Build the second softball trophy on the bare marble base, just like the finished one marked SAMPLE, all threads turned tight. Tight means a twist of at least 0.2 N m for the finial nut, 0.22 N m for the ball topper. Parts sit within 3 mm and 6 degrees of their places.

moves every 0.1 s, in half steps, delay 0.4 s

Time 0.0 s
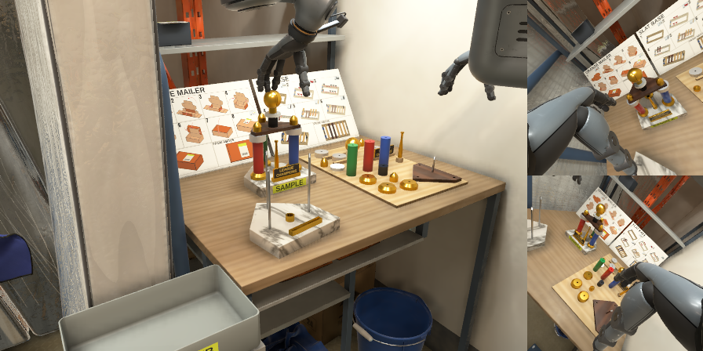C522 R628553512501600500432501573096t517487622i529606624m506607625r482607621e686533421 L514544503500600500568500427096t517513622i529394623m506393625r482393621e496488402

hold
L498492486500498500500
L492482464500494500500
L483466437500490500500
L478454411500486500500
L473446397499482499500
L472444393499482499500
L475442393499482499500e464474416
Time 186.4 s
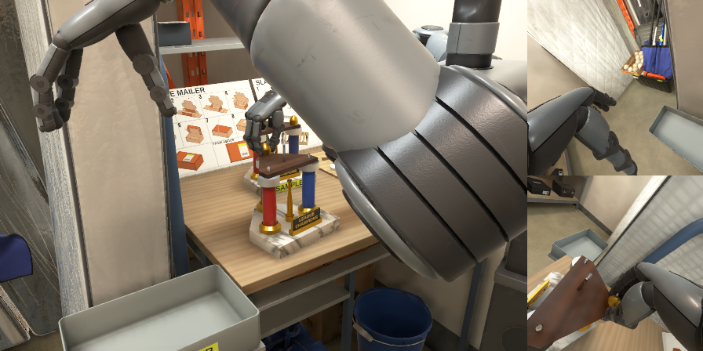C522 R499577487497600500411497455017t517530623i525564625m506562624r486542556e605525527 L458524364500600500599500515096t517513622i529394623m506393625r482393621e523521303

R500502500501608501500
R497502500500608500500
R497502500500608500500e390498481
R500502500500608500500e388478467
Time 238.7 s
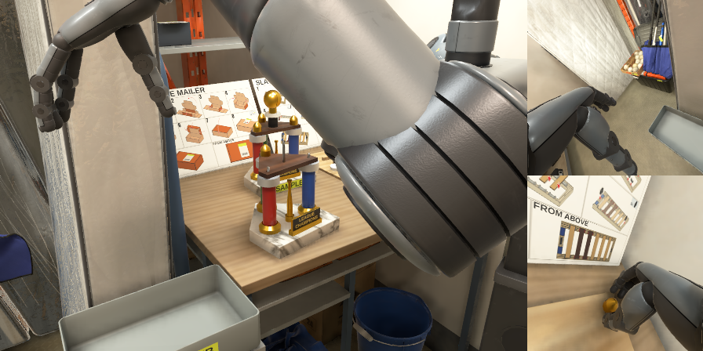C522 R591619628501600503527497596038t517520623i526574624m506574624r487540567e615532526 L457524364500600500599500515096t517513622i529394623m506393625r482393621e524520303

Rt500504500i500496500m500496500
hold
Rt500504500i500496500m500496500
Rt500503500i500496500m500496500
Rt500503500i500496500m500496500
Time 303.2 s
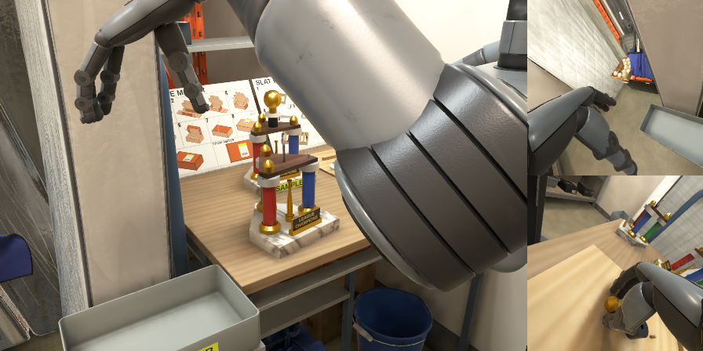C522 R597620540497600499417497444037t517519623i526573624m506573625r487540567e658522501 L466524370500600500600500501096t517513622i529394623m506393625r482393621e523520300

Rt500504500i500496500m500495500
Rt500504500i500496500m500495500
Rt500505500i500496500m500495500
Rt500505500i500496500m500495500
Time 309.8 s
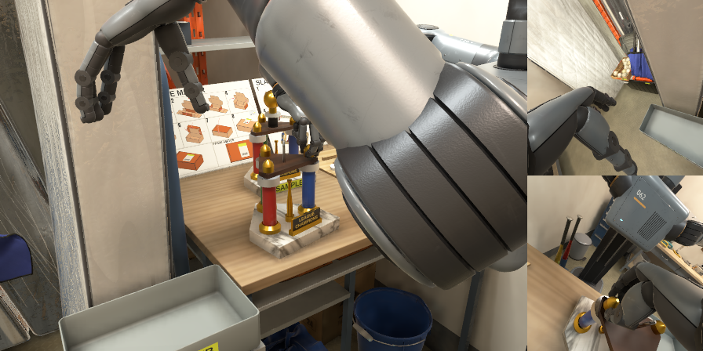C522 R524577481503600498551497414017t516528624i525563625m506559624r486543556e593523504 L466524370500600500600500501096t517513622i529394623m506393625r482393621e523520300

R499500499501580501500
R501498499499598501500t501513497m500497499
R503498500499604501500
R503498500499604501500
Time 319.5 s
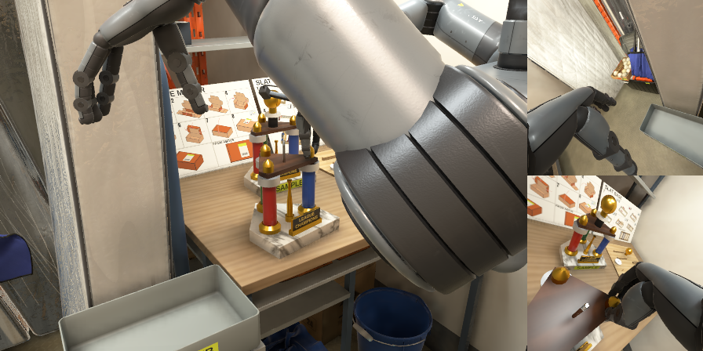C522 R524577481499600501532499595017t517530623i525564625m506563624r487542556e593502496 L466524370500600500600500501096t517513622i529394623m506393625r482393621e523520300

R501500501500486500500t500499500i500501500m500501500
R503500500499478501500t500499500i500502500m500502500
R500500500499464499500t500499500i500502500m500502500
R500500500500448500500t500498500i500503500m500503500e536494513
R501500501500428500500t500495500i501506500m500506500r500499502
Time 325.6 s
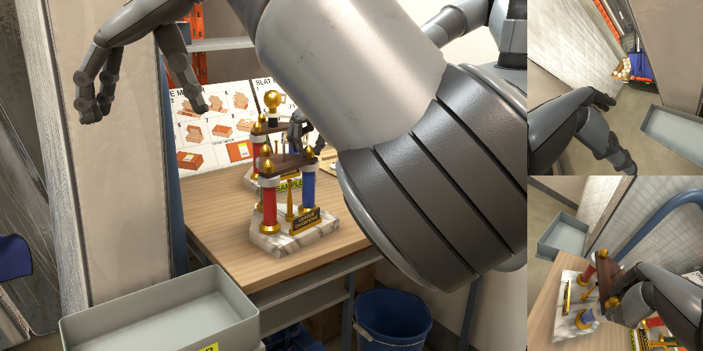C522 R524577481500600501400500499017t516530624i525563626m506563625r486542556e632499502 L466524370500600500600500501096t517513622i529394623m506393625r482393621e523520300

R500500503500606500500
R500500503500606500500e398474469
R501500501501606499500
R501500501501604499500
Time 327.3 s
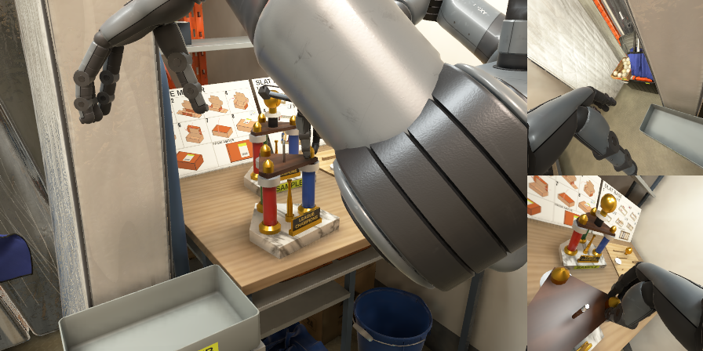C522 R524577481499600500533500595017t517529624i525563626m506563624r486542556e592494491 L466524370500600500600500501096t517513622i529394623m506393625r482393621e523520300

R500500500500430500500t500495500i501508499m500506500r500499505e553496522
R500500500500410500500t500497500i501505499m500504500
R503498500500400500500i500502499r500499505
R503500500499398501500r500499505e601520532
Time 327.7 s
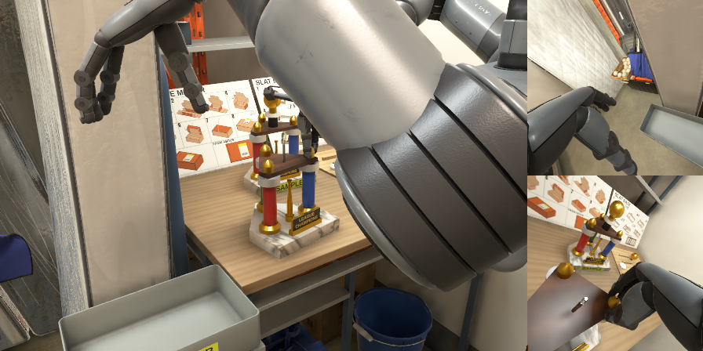C522 R524577481500600501517500598022t516527624i525566626m506565624r486542556e595494492 L466524370500600500600500501096t517513622i529394623m506393625r482393621e523520300

R501500499499396501500r500499505
R501500499500396500500
R501500501500402500500r500500502e575518507
R500500503499408501500
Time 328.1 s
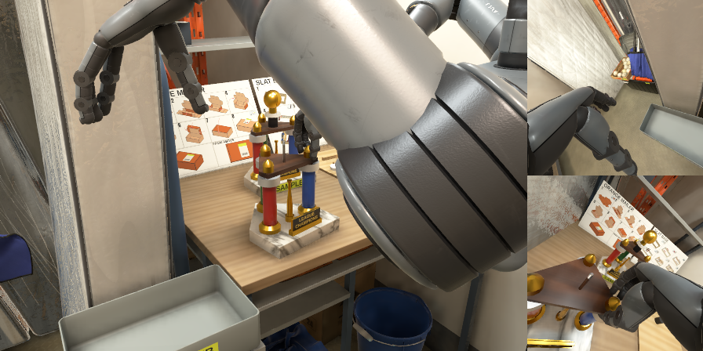C522 R524577481500600501457499590032t516523624i526572625m506570624r487541561e610495498 L466524370500600500600500501096t517513622i529394623m506393625r482393621e523520300

R500500503497416500500e526488490
R500498503500428500500
R499496501501436501500
R499498501500436500500e495532518
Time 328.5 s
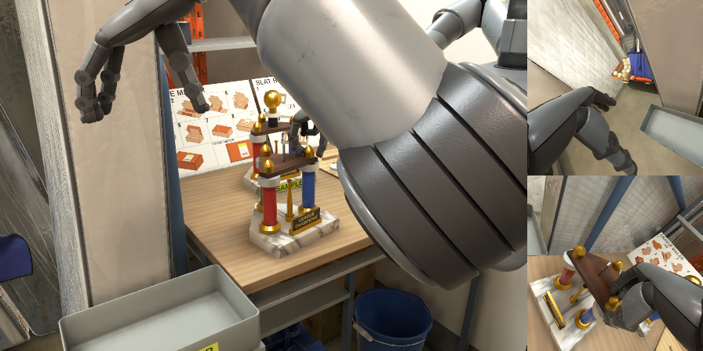C522 R524577481500600501407499536031t516523624i526571625m506570624r487540566e628499502 L466524370500600500600500501096t517513622i529394623m506393625r482393621e523520300

R499500501500430500500e492570535
R501502501499426499500e484586539
R501500501499416499500
R500500500500406500500
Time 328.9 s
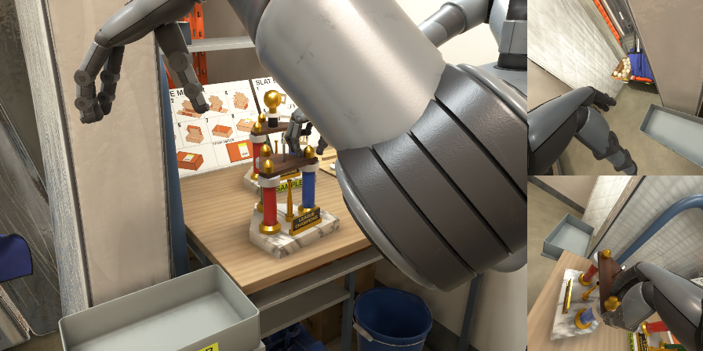C522 R524577481499600501402499481031t516523624i526571625m506570624r487540566e631498501 L466524370500600500600500501096t517513622i529394623m506393625r482393621e523520300

R500500497500400500500
R500500497501396499500e411538503
R500500500501394499500
R499502501500396497500e403520483
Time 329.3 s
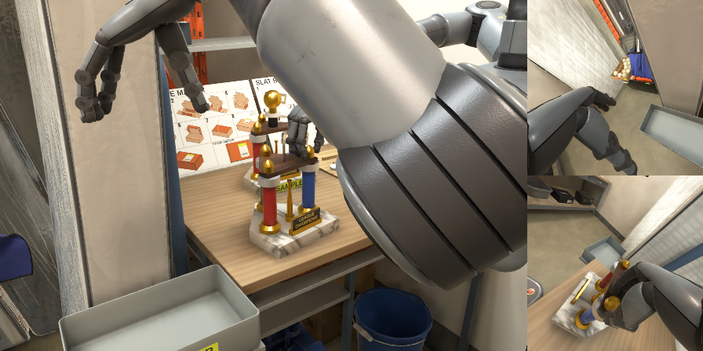C522 R524577482499600501427500432031t516523624i526571625m506570624r487540566e627513508 L466524370500600500600500501096t517513622i529394623m506393625r482393621e523520300

R500502503500408497500
R500500500501426499500e434502479
R500500500504452499500
R501500501504478499500e481490491
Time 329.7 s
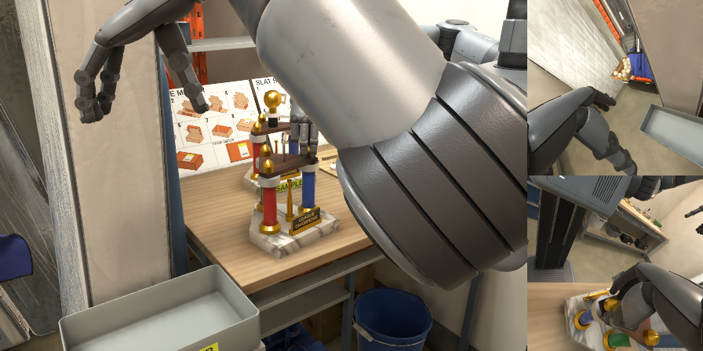C522 R524577481498600500494500400031t516523624i526571625m506570624r487540566e610522509 L466524370500600500600500501096t517513622i529394623m506393625r482393621e523520300

hold
hold
R500500500
Rt500506500i500495500m500495500
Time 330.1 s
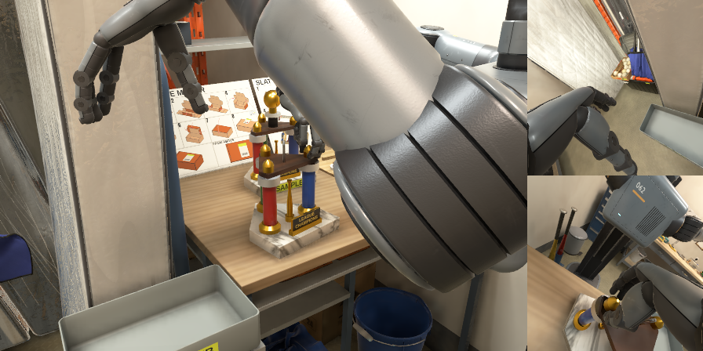C522 R524577481499600499547499412031t516523624i526571625m506570624r487540566e596524505 L466524370500600500600500501096t517513622i529394623m506393625r482393621e523520300

hold
Rt500506500i500495500m500495500
Rt500506500i499495500m500495500
Rt500500499i499495500m500495500
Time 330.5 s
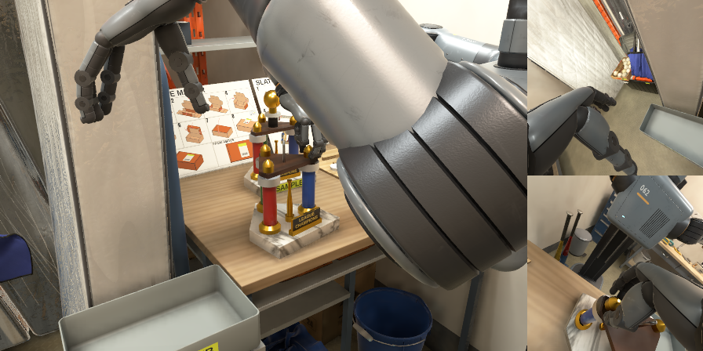C522 R524577481499600500549500413031t516523624i526571625m506570624r487540566e596523505 L466524370500600500600500501096t517513622i529394623m506393625r482393621e523520300

Ri500499500m500498500
Rt501507498i500497499m500498499
Rt501513497i500496498m500497498r500500497
Rt502517496i500494498m500495497
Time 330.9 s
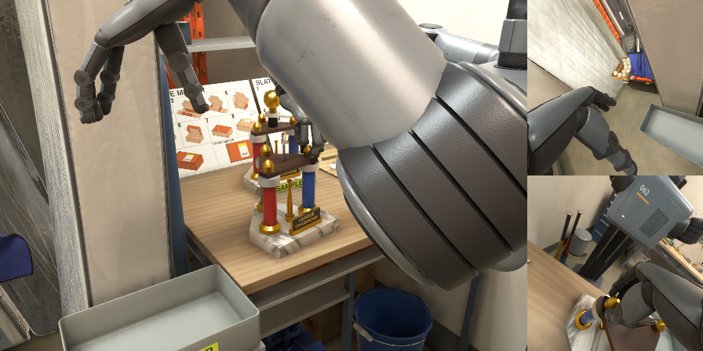C522 R524577481499600500549500413020t516528624i525566625m506565625r487540566e596523505 L466524370500600500600500501096t517513622i529394623m506393625r482393621e523520300

Rr500500497
R501500499500512500500t502514497r500500497
R501500499500534500500i499493498r500500497
R503500497500562500500r500500497e550492516
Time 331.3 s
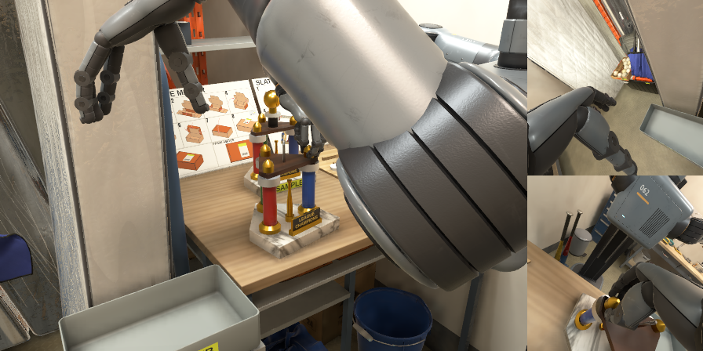C522 R524577481499600500549500413019t516528623i525564625m506563625r487540566e596523505 L466524370500600500600500501096t517513622i529394623m506393625r482393621e523520300

R503500497500588500500
R501500499499600501500r500501497e591478516
R501500499499604501500
R501500499500606500500e592462499
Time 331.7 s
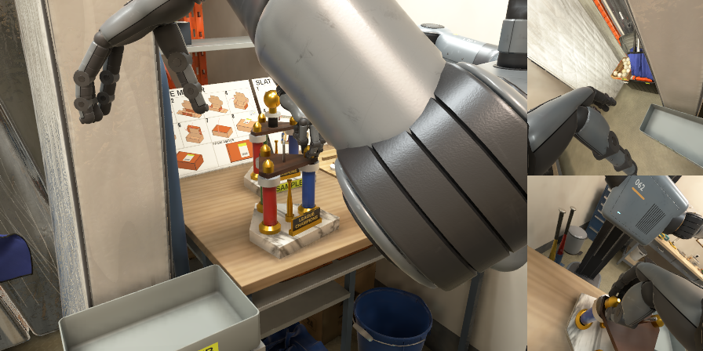C522 R524577482499600500539500408017t516530624i525565625m506563624r487541562e598523506 L466524370500600500600500501096t517513622i529394623m506393625r482393621e523520300

R501500499500606500500t502513496r500501498
R500500500501598501500e567448481
R500500500500584503500e545440475
R500500500500574503500
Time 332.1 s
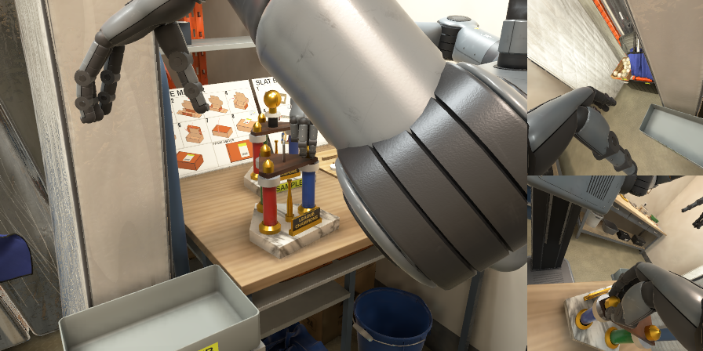C522 R525577482499600500469500405017t516530624i525564624m506563624r487541558e616518509 L466524370500600500600500501096t517513622i529394623m506393625r482393621e523520300

R500500500501570501500
R500500500500568500500
R500500500500568500500e500480489
R499500499500574500500
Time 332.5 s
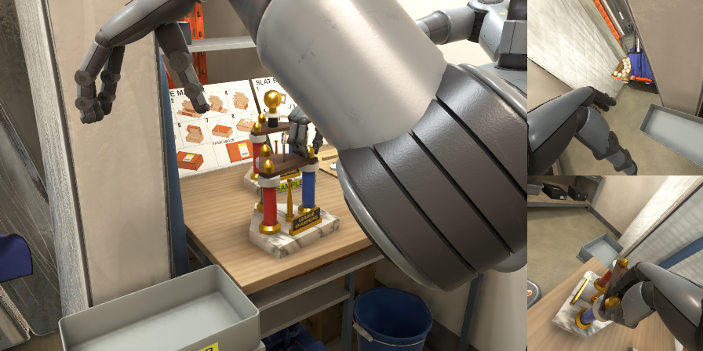C522 R525577481499600501414500449017t516531624i525565624m506563624r486542557e630507505 L466524370500600500600500501096t517513622i529394623m506393625r482393621e523520300

R497500500501586501500
R499500501500596503500e453492500
R499500501499600501500
R499500501500604500500
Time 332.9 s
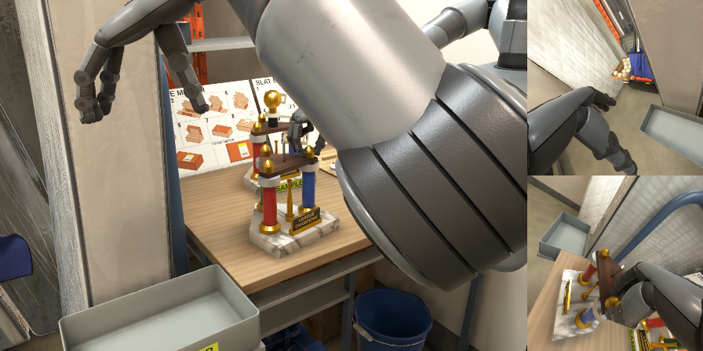C522 R525577481500600501400500497017t516531623i525565625m506564624r486542556e632500502 L466524370500600500600500501096t517513622i529394623m506393625r482393621e523520300

R497500503500606500500e396476473
R497500503500608500500
R500498503501606499500e401484461
R500500503501600499500
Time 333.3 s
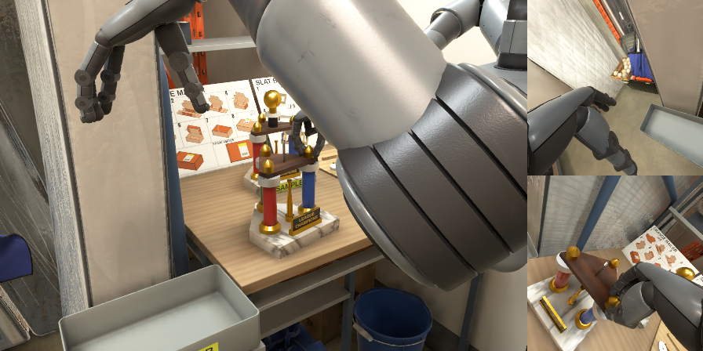C522 R524577481499600500421499561017t517531623i525565625m506563624r486542556e623498502 L466524370500600500600500501096t517513622i529394623m506393625r482393621e523520300

R500500503500582500500
R501498501500558500500
R501498501500528500500
R501500501500508500500
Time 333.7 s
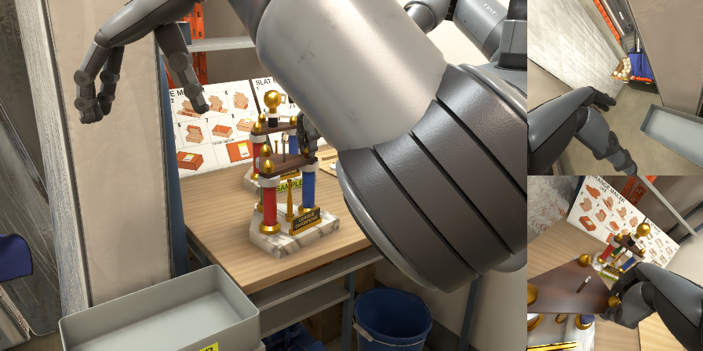C522 R524577481499600500488500599017t516530624i525564624m506563624r486542556e602494495 L466524370500600500600500501096t517513622i529394623m506393625r482393621e523520300

hold
hold
R501498501499498499500t501509498i500496499m500497499
R501498501499494499500t500502500i500499500m500499500
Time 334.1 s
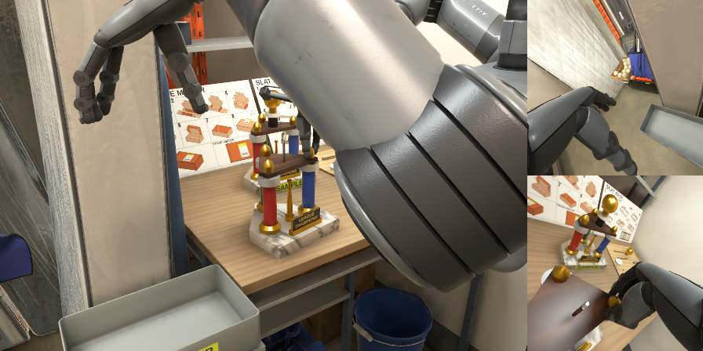C522 R524577481500600500531500595017t516530623i525564624m506563624r486542556e592495491 L466524370500600500600500501096t517513622i529394623m506393625r482393621e523520300

R501498501500488500500t500499500i500501500m500501500
R501500501500478500500t500499500i500502500m500502500
R500500500500464500500t500499500i500502500m500502500e522492507
R500500500500448500500t500498500i500503500m500503500
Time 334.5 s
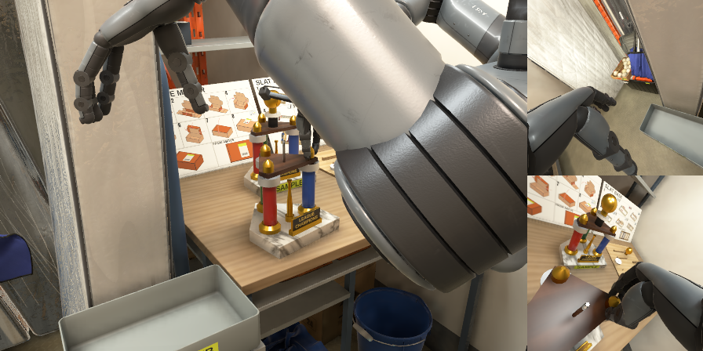C522 R524577481500600500532500595017t516530624i525564624m506563624r486542556e592495491 L466524370500600500600500501096t517513622i529394623m506393625r482393621e523520300

R501500501499426501500t500495499i500504500m500505500r500499502
R503500500499408501500t500495499r500499505e582506533
R503500500500400500500r500498508
R501500499500396500500t500499500i500501500e598520529
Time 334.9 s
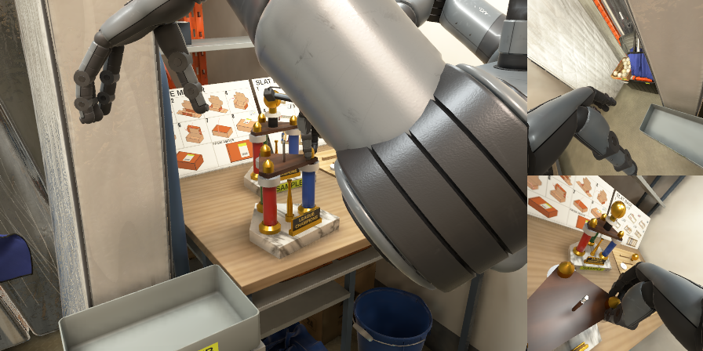C522 R524577481500600500516500599022t516527624i525566625m506565624r486542556e595494493 L466524370500600500600500501096t517513622i529394623m506393625r482393621e523520300

R501500499499396501500r500499505
R501500499499398501500 L499500499
R501500501500404500500r500500502e568516506
R501500501499408499500
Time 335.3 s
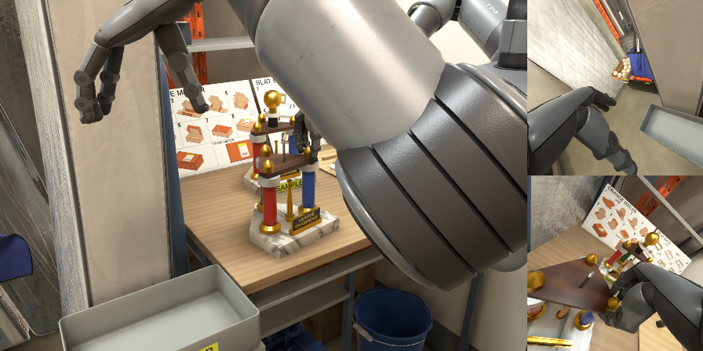C522 R524577481500600501454499589031t516523623i526570625m506570624r487541561e611495499 L466524370500600500600500501096t517513622i529394623m506393625r482393621e523520300

R500500500497418500500e520484489
R499500501499430501500
R498498504501438501500e496502501 L500500500
R500498503500436500500e495540521
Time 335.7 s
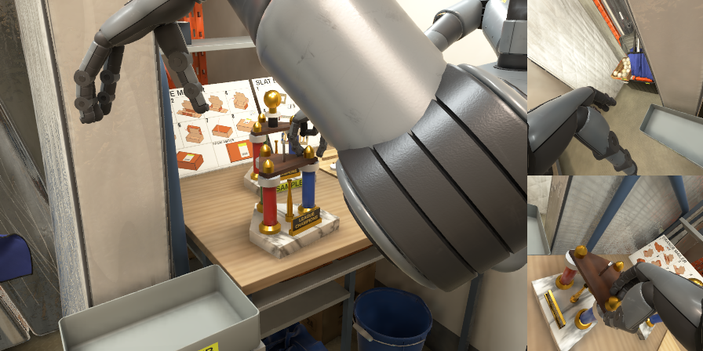C522 R524577481500600502405499533031t516523623i526570625m506570624r487540566e629500502 L466524370500600500600500501096t517513622i529394623m506393625r482393621e523520300

R500500500499430499500e492572535
R501500501499424499500e482582536
R501500501500414500500
R501500499500404500500
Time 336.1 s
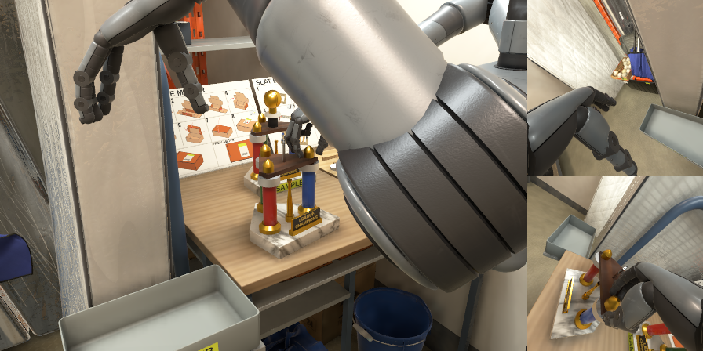C522 R524577481499600501401499484031t516523623i526570625m506570624r487540567e631498501 L466524370500600500600500501096t517513622i529394623m506393625r482393621e523520300

R500500497499398499500
R499502499499396499500e408536501
R500502500501396499500
R500500500501396499500
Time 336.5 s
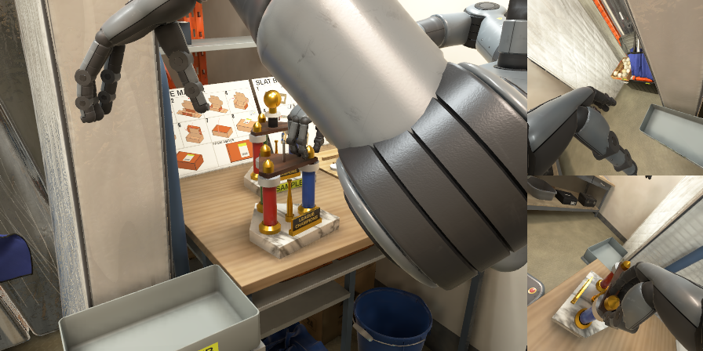C522 R525577482499600501429500429031t516523623i526570625m506570624r487540567e627514508 L466524370500600500600500501096t517513622i529394623m506393625r482393621e523520300

R500500500501410499500e419512480
R500502500503430497500e439494478
R501500501503458497500
hold
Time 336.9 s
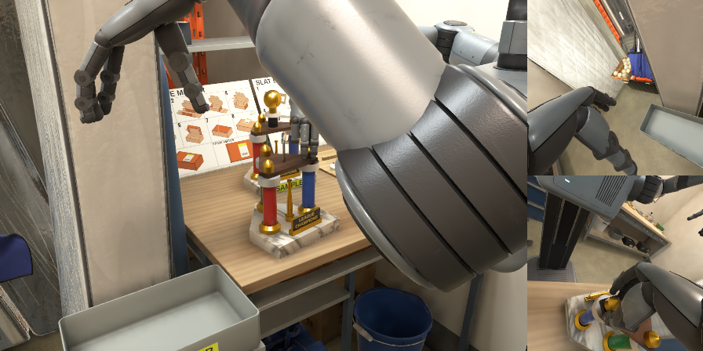C522 R524577481498600499488499401031t516523623i526570625m506570624r487540567e609522509 L466524370500600500600500501096t517513622i529394623m506393625r482393621e523520300

hold
R501502501
hold
hold
